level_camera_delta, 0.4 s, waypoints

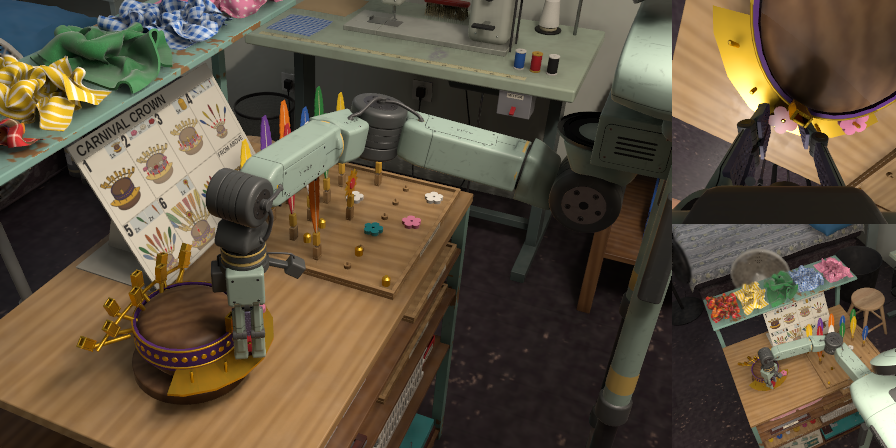R -124 781 862, 0 100 0, -13 0 99, 36. Base. Camera 874, 0 56 83, 100 -1 0

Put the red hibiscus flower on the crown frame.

R500511500500500500464 B500500500
